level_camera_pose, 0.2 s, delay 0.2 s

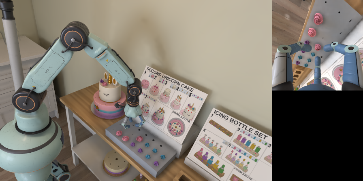R 40 745 795, 3 100 1, 71 -3 70, 36, tips 0 -26 132, 22 13 132, -22 13 132. Base. Camera 845, 5 54 84, 100 -8 0
R510686449503600501571497570036t500500500i500500500m500500500 B500500500

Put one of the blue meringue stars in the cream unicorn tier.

R527696424501600500570499572036t500501500
